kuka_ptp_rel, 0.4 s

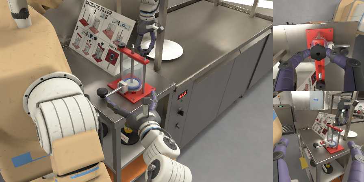R joints -4 48 -6 140 -45 14 146, 260 -92 278, 18 98 -7, 98 -18 -3, 126, tips 0 -74 146, 0 74 147. L joints 116 9 -120 68 -76 33 162, 477 190 241, 1 0 -100, -96 -27 -1, 26, tips 0 21 146, 0 -21 146. Torso joints 630. Base. Camera -31 -616 778, 40 68 -62, 88 -48 4

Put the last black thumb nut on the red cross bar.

L: PTP_REL {A1 -1.11, A2 -1.01, A3 -0.46, A4 -1.36, A5 -0.09, A6 0.11, A7 0.31}
L: GRIP(11.5)
